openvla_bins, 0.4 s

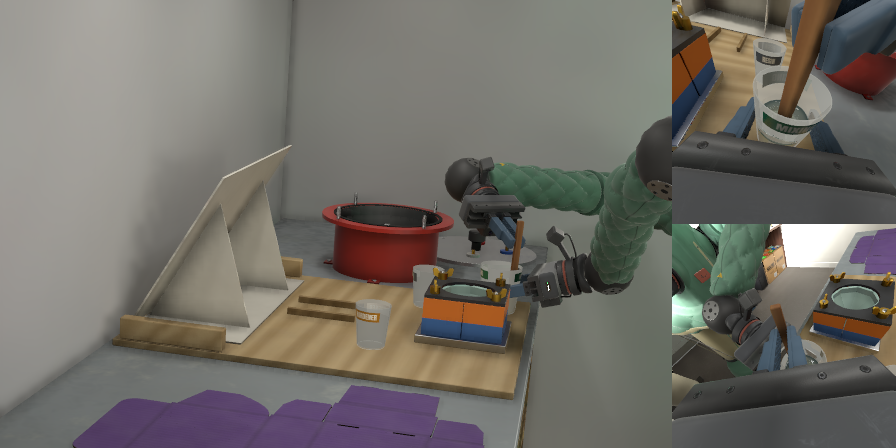R 325 30 2040, 32 56 -76, -92 1 -38, 11. L 295 121 2064, -91 19 36, 33 -17 93, 68. Base. Camera 576, 7 -98 -21

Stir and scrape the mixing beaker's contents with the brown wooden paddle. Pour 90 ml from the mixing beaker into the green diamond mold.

116 120 160 128 128 128 0 128 128 128 128 128 128 148 128 128 128
